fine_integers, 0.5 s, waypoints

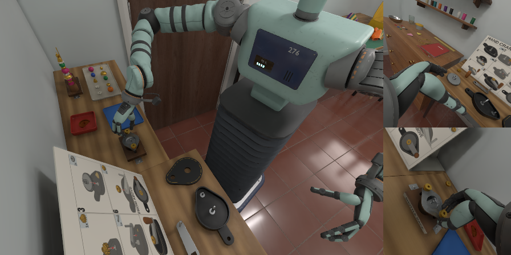R 512 -262 59, -1 -1 -100, 100 6 -1, 22, tips 12 21 104, 20 56 105, 5 56 105. L 339 323 154, 54 -71 -45, -72 -67 19, 81, tips 13 10 103, 18 -89 104, 3 -89 105. Base. Camera 682 184 601, -50 -42 -76, -71 70 8
51249,-26225,5916,-21489,-22881,198,2243,1202,2100,10415,2023,5615,10470,518,5592,10489,33937,32250,15416,21420,-7922,11875,8060,1271,1027,10333,1783,-8899,10428,342,-8947,10526,0,0,0

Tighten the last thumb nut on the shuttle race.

51305,-26316,5880,-8399,-30215,126,2426,1198,2030,10419,2022,5733,10470,517,5763,10489,33940,32250,15409,21426,-7915,11867,8060,1268,1024,10334,1784,-8896,10429,342,-8945,10527,-7,-8,-2
